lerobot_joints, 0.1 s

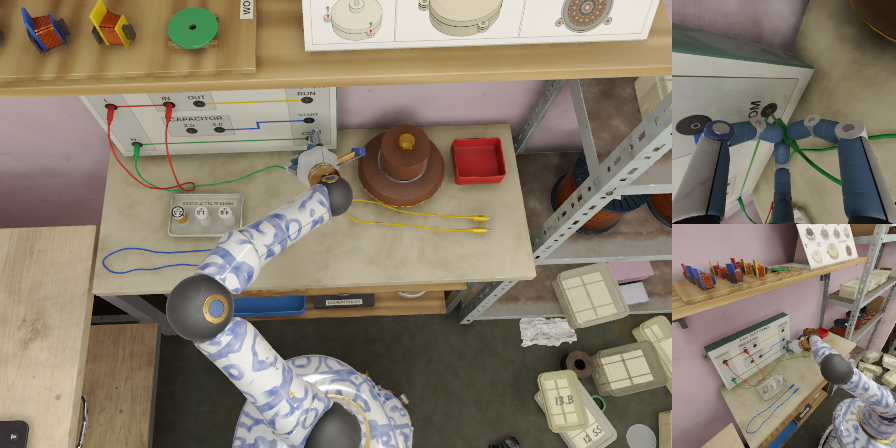R joints 133 -47 103 114 109 52 107, 651 -31 56, 75 12 -66, -66 24 -71, 8, tips 0 -10 130, 12 6 132, -12 5 132. Torso joints 478. Base. Camera 55 -16 1129, 36 -4 -93, -13 -99 -1
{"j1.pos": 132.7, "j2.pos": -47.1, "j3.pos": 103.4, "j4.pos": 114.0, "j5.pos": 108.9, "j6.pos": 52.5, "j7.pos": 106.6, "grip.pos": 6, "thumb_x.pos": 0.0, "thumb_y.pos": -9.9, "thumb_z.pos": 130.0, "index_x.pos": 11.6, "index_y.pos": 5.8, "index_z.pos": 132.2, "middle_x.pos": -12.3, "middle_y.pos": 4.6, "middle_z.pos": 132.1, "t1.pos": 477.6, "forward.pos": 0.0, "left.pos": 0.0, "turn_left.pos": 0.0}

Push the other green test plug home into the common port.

{"j1.pos": 133.1, "j2.pos": -47.3, "j3.pos": 103.7, "j4.pos": 113.3, "j5.pos": 108.7, "j6.pos": 52.4, "j7.pos": 107.0, "grip.pos": 0, "thumb_x.pos": 0.0, "thumb_y.pos": -9.3, "thumb_z.pos": 130.2, "index_x.pos": -1.4, "index_y.pos": 1.8, "index_z.pos": 122.3, "middle_x.pos": 0.6, "middle_y.pos": 3.2, "middle_z.pos": 123.0, "t1.pos": 477.6, "forward.pos": 0.0, "left.pos": 0.0, "turn_left.pos": 0.0}
